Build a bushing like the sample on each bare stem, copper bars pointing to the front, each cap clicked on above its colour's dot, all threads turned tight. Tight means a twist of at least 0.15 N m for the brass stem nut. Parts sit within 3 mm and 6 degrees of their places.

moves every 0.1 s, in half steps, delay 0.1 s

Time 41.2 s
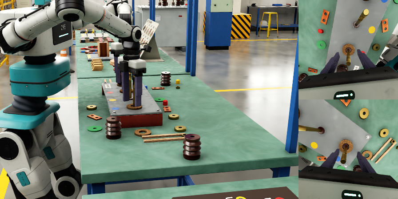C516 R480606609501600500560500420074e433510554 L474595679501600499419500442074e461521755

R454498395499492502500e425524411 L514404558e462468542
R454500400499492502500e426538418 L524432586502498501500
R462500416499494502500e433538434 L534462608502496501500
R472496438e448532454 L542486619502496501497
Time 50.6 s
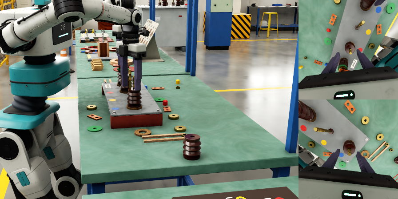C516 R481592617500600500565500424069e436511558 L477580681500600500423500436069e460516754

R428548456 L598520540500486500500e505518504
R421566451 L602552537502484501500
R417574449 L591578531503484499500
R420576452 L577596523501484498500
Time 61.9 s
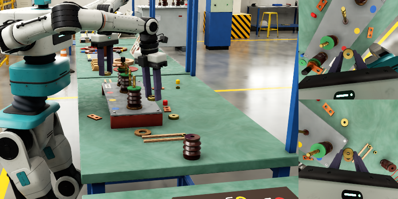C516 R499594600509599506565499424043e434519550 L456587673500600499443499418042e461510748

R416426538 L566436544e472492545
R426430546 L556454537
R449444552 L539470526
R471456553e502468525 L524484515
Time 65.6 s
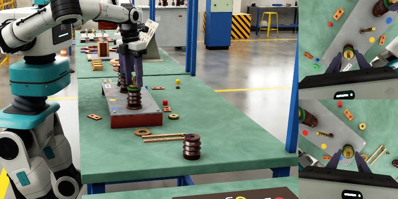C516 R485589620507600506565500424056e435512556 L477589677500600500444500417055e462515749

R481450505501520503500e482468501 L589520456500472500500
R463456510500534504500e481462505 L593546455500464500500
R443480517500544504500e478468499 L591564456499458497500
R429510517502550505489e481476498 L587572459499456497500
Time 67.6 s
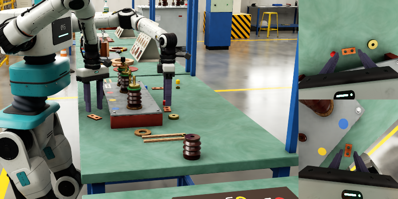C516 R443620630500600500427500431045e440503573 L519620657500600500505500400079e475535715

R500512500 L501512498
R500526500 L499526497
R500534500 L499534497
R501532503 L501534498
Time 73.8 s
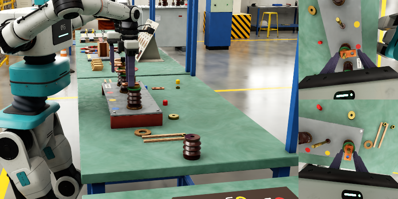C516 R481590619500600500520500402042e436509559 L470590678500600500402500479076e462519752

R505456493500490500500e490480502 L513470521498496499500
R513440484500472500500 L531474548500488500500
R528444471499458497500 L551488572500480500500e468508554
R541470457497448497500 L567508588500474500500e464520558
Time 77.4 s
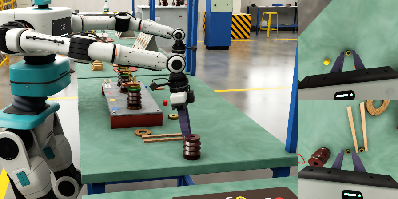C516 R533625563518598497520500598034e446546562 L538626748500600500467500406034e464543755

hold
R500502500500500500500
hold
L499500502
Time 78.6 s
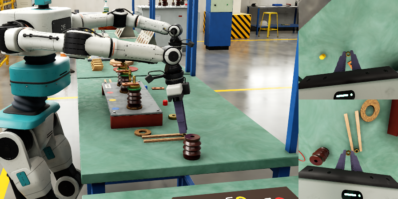C516 R527614570519598497513500599018e441536553 L530615739501600500479501402018e458535764

R445420572501474503500e475450476 L429428423499448502500e477460518
R441424575501472503500e477458482 L425432422498446504500
R441426577501468503500 L424434419498442504500
R439432580501468503500 L423438416499442502500
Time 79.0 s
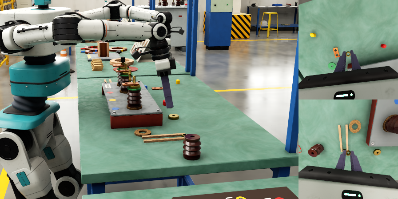C516 R515596586519598501493501600018e436526549 L514599722501600500519500402018e454526767

R437438584501470503500 L424444415499442502500
R437442586502470501500 L423448412499442502500
R437448586502472501500 L419450410499442502500
R438456582502474501500 L417454410498444504500
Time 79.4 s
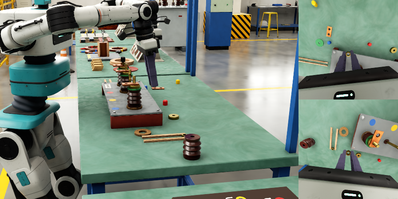C516 R502584602518598505472500596018e434521549 L499588706501600501555500417018e454521765

R445466572502478501500 L418460412498448504500e511454459
R456476557502484501500 L424466415499452502500e509450454
R471484537502490501500e503482514 L434472426499462502500
R483490523 L446480439497472501500
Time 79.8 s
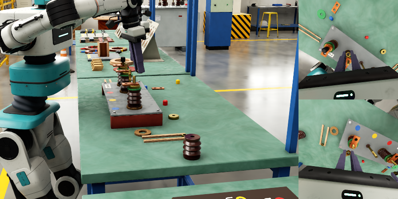C516 R489576619517598508456500590018e434515552 L480578684501600501586500448018e456509754

R493496512500498500500 L462486457497480501500
L478492475499488502500
L490498489
hold
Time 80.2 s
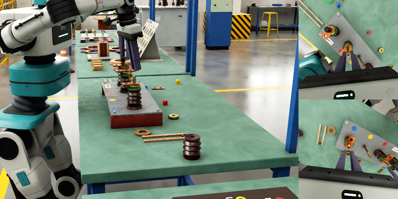C516 R487575621517598509455500589018e434514553 L473575677500600500591500460018e457506750

hold
R496504498 L503502503
R493506497 L505506509
R491510496 L506510511
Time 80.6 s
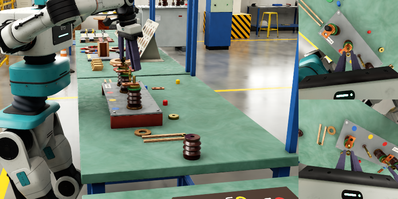C516 R487575621517598509455500589018e434514552 L473576677500600500592500460018e457506751

R491512496 L507512509
R493512497 L504512506
R496512498 L500512504
R498514499 L501512503
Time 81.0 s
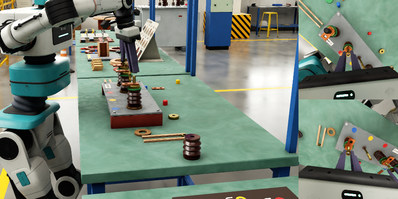C516 R485578620517598509455500589018e433516551 L474578679500600500592500460018e457508752

R498512499 L502512501
R500512500 L501514498
R500516500 L500516500
R500522500 L500522500
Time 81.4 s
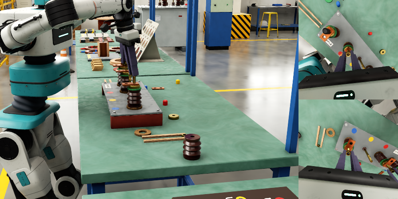C516 R485581620517598509455500589018e434517550 L474581679500600500592500460018e458509752

R500526500 L500526500
R500520500 L500520500
R500512500500500500510 L500512500
R500506500
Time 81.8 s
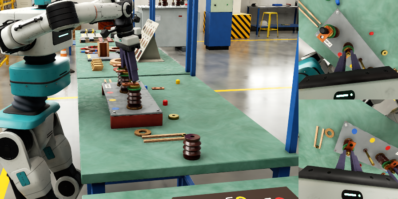C516 R485585620517598509455500589018e434519550 L474586679500600500592501460018e459511752

hold
hold
R500500500499500502500 L502502501500508500500
R500500500496500509500 L502502501500548500500
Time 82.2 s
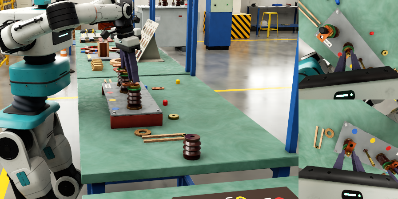C516 R485586620517598509455500589028e434519550 L474586679500600500591500459018e459511752

R502500501490500518500 L500502500500590500500
R502502501489500521500 L500502500500610500500e506516502
R499500502490500522500 L500502500500614500500
R498500499494500513500 L500502500500614500500
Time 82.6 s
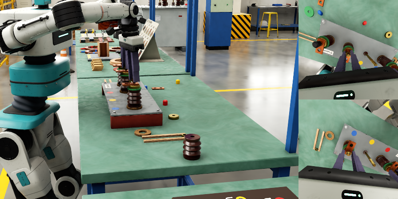C516 R485586620504600502455500589028e440519558 L474586679500600500545500411018e460515752

R500500500 L500502500500614500500
L500502500500614500500e505514504
L499502502500612500500
L499502502500612500500
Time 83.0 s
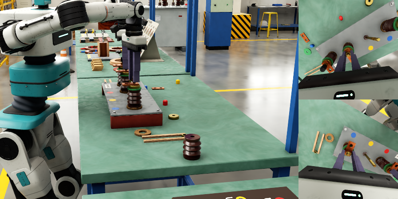C516 R485586620500600500455500589028e440519559 L474586678500600500460500408018e462519753

L499502502500612500500
L499502502500612500500e504514502
L501500503500614500500
L501500503500614500500
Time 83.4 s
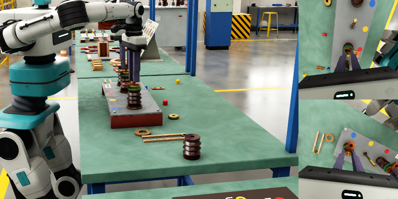C516 R485586620500600500455500589028e440519559 L474586678500600500404500471018e463522753

L501500503500612500500
L501500503500612500500e503510499
L501500503500612500500
L502500501501612498500
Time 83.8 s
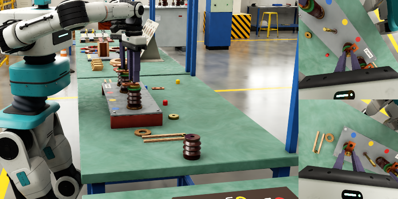C516 R485586620500600500455500589028e440519559 L474586678500600500417500555018e464526753

L502500501501612498500
L502500501500614500500e503510499
L502500501501614498500
L502500501501612498500
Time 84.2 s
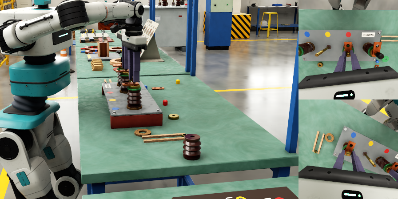C516 R485586620500600500455500589028e440519559 L474586679500600500489500599018e465529753

L503500499500612500500
L503500499500612500500e503510499
L503500499501604498500
L503500499501564498500
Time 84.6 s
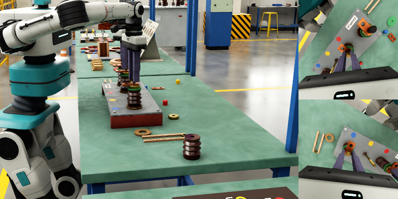C516 R485586620500600500455500589028e440519559 L474586679500600500568500573018e465532752

L503500499500522500500
hold
hold
L501500498500498500510
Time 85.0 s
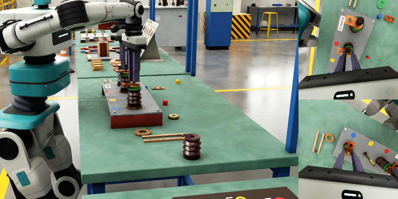C516 R485586620500600500455500589028e440519559 L474586679500600500581500559018e465532752

hold
R500500500
hold
L500500500500492500500
L500498500500452500500
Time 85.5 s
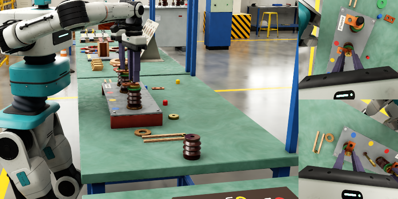C516 R485586620500600500455500589028e440519559 L474587678500600500579500561028e465532752

L500500500500408500500e497486503
L500500500500390500500
L500500500500388500500
L500500500500388500500e497486503
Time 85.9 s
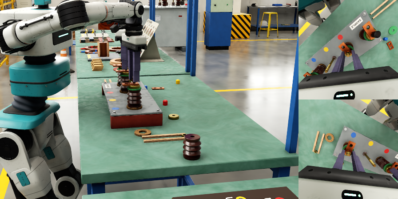C516 R485586620500600500455500589028e440519559 L474586678500600500513500599028e465529752

L500500500500388500500
L500500500500388500500
L500500500500388500500e496484500
L500500500498386499500
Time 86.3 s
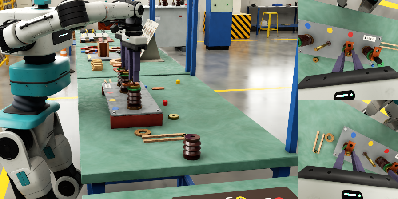C516 R485586620500600500455500589028e440518559 L474587679500600500441500581028e464527752

L500500500498386499500
L500500500500388500500
L500500500500388500500e496482500
L500500500500388500500
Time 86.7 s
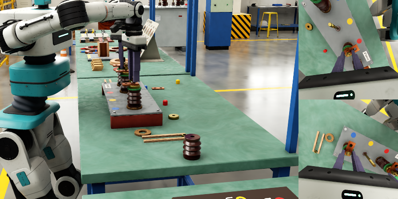C516 R485586620500600500455500589028e440518559 L474587679500600500400500496028e463523753

L500498500500388500500
L500500500500388500500e494482499
L501500498498388499500
L500500500500386500500
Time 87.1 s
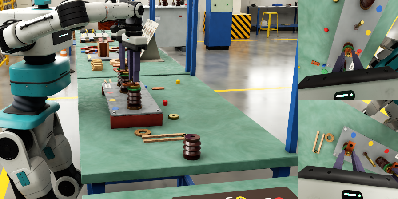C516 R485586620500600500455500589028e440519559 L474586678500600500439500421028e462519753

L499500502500386500500
L500500500500388500500e494480499
L500500500500388500500
L501498498500388500500
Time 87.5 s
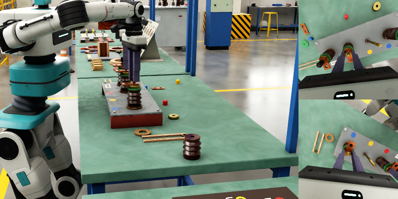C516 R485586620500600500455500589028e440518559 L474586679500600500522500402028e461516752

L500500500500388500500
L500500500500388500500e490476498
R500500500500500500472 L498500499500396500472
L498500499500436500500
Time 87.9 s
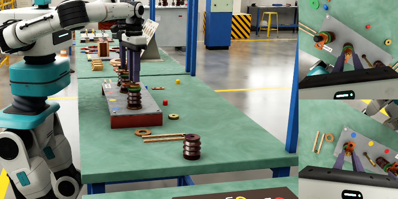C516 R485586620500600500455500589028e440519559 L474586678500600500587500451028e459511752

L500500500500478500500
hold
hold
hold
R500500500500508500500
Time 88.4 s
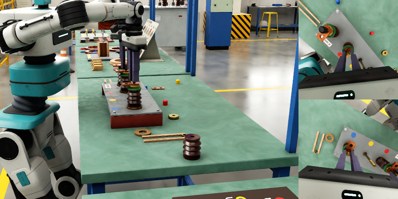C516 R485586620500600500455500589018e440519559 L474586678500600500592500460018e459511752

R500502500500548500500
R500502500500590500500e496482505 L502500501500508500500
R500502500500608500500 L502500501500548500500
R500502500500612500500 L502500501500592500500
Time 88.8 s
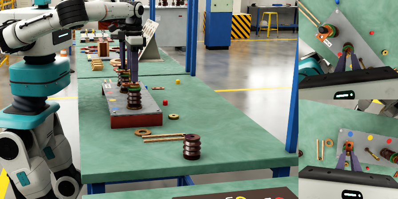C516 R485586620500600500490500599018e440517559 L474586678500600500591500458018e459511752

R500502500499614502500e495480507 L502500501500610500500
R500502500499614502500 L502500501500612500500
R500502500500612500500 L502500501500612500500e505514504
R500502500500612500500 L502500501500612500500
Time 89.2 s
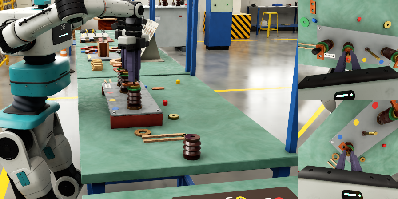C516 R485586620500600500577500564018e438511561 L474586679499600500524500403018e461516752

R500502500500612500500e493478510 L503500499500612500500
R500502500500612500500 L503500499498612499500
R500502500500612500500 L503500499498612499500e504514502
R500502500500612500500 L503500499500614500500
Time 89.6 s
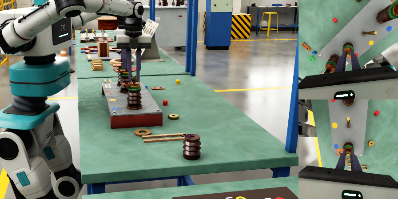C516 R485586620500600500598500482018e437507563 L474587679500600500442500419018e462520753

R500502500500614500500e492472514 L503500499500614500500
R500502500500614500500 L501500498498612499500
R500502500500612500500 L501500498500612500500
R500500500500612500500e489474519 L501500498500612500500e503512499
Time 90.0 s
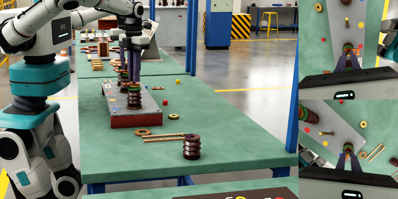C516 R485586620500600500549500413018e435501566 L474587679500600500400500493018e463524753

R500500500500612500500 L501500498500612500500
R500500500500612500500 L501500498500614500500
R500500500500612500500 L501500498499614502500e504512502
R500500500500612500500e496484514 L501500498500612500500
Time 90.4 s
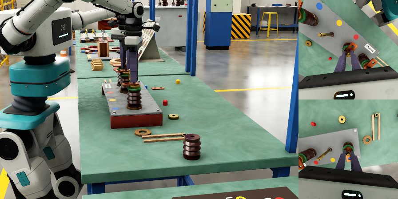C516 R485586620500600500476500403018e433497569 L474587679500600500423500564018e464526753

R500500500500612500500e500500500 L501500498500612500500
R500500500500614500500e502506496 L500500500500614500500
R500500500500614500500e500500500 L500500500500612500500
R500500500500604500500e501502498 L500500500500612500500
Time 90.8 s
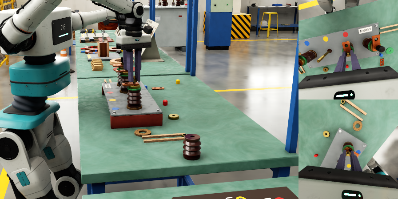C516 R485586620500600500406500466018e433495571 L474587679500600500510500599018e465529752

R500500500500564500500 L500500500500614500500
R500500500500522500500 L500500500500606500500
L500500500500564500500
hold
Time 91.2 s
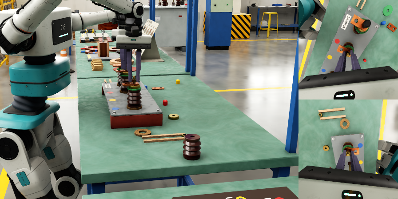C516 R485586620500600500400500505018e433495571 L474587678500600500578500562018e465532752

L500500500500502500500
hold
R502500501500500500510 L500500500500500500510
hold
hold
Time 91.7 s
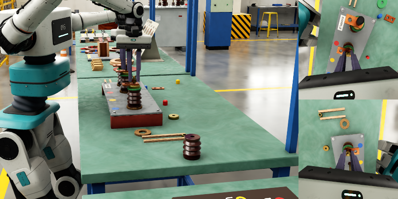C516 R485586620500600500400500505026e433495571 L474587678500600500580500559026e465532752

R500500500
L500500500500492500500
L500500500500452500500
R500500500500492500500 L500500500500410500500e497486503
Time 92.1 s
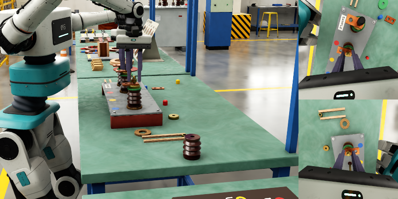C516 R485586620500600500400500505028e433495571 L474587678500600500575500566028e465532752

R500500500500452500500 L500500500500390500500
R500500500500408500500 L500500500500388500500
R500500500500390500500 L500500500499388502500e496482500
R500500500500388500500 L500500500499386502500
